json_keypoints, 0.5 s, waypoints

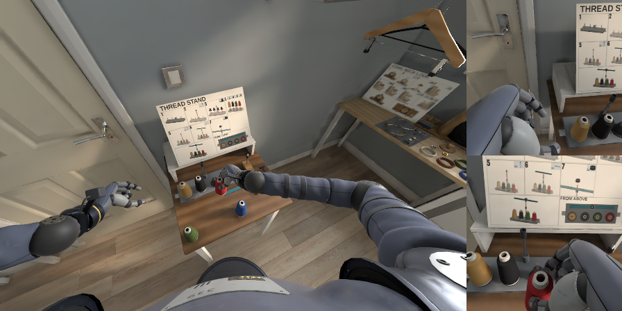R 475 11 168, 1 54 -84, 100 -2 0, 22, tips 15 20 124, 15 70 125, 6 44 63, -10 42 56, -22 41 51. L 391 286 271, 28 -50 -82, -87 -50 1, 27, tips 15 -18 124, 15 -76 125, 6 -43 74, -10 -40 66, -21 -40 59. Base. Camera 126 -8 766, 63 -7 -77, -10 -99 0
{"right": {"points": [474.3, -54.2, 268.6, 454.4, 11.1, 167.7, 496.2, 10.2, 167.6], "thumb": [14.9, 20.0, 124.2], "index": [14.6, 69.6, 125.2], "middle": [6.2, 44.2, 63.1], "ring": [-10.0, 42.0, 56.4], "little": [-21.6, 41.3, 51.2]}, "left": {"points": [356.7, 345.7, 369.4, 370.7, 273.9, 271.5, 411.0, 297.2, 271.2], "thumb": [15.2, -17.8, 124.0], "index": [15.1, -75.5, 125.2], "middle": [6.1, -43.2, 73.8], "ring": [-9.8, -40.2, 66.2], "little": [-21.1, -39.6, 59.2]}, "base": [0.0, 0.0, 0.000]}

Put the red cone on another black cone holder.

{"right": {"points": [562.4, -94.0, 290.7, 559.4, -27.9, 189.7, 585.8, -32.2, 189.7], "thumb": [16.8, 38.8, 120.2], "index": [17.4, 53.1, 120.7], "middle": [6.2, 44.6, 62.8], "ring": [-10.6, 42.6, 55.9], "little": [-21.3, 41.3, 51.1]}, "left": {"points": [357.0, 345.5, 369.2, 370.8, 273.6, 271.3, 411.4, 297.0, 271.1], "thumb": [15.3, -17.5, 124.0], "index": [15.1, -75.2, 125.1], "middle": [6.1, -43.2, 73.9], "ring": [-9.9, -41.2, 65.8], "little": [-21.6, -39.6, 58.7]}, "base": [1.1, 0.0, -0.001]}
